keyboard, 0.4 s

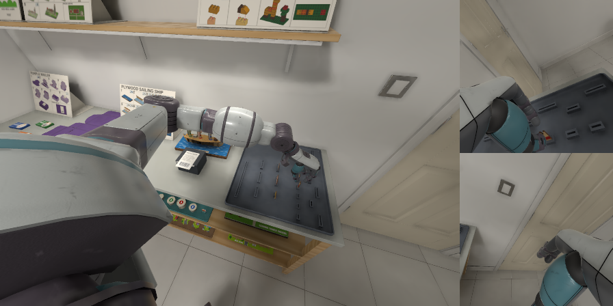R 557 144 94, 0 100 0, 74 0 68, 119, tips 21 -14 152, 30 130 154, 6 130 155. L 325 567 419, 9 100 -3, -99 9 8, 7, tips 21 -39 153, 24 -76 155, 8 -55 93. Base. Head 48 44. Camera 640, 0 69 72, 100 0 0

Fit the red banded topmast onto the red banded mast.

L> f15 x7 thumb 0 -6 0 index 1 8 0
